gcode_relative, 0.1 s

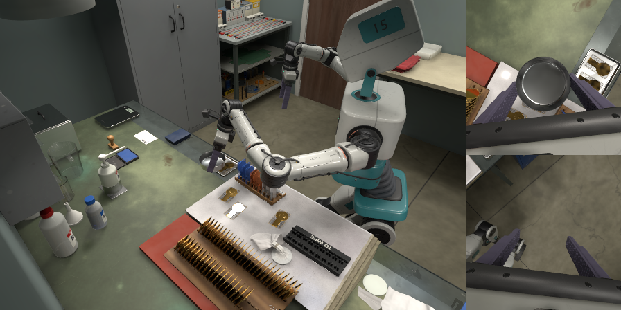R 422 -228 203, 10 4 -99, 34 -94 0, 100. L 595 254 145, 32 8 -94, 23 -97 -1, 107. Base. Camera 138 1174 942, 30 -74 -60, -94 -35 -3

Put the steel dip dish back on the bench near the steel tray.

T2 G91 G1 X15.2 Y1.2 Z-10.3 A-0.4 B0.1 C2.3 S96.9
